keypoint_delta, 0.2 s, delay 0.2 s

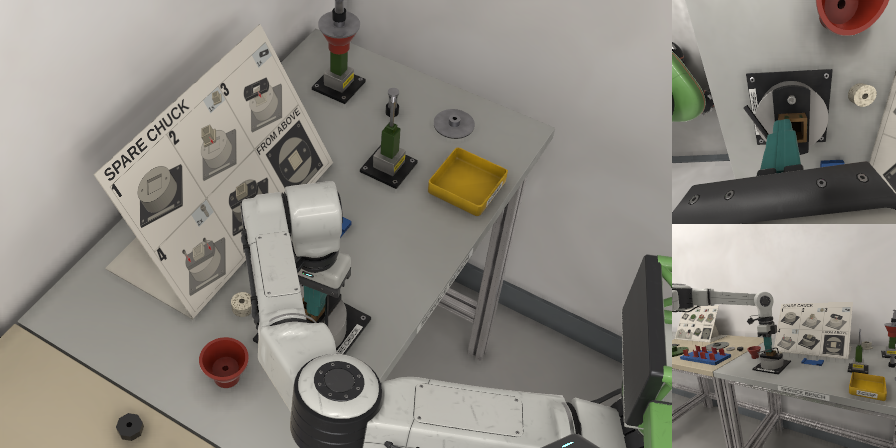R -27 1230 857, 0 100 0, -91 0 42, 0. Base. Camera 1320, 0 77 64, 100 0 0

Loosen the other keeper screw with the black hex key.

R565503551501500500501500500 B500500501
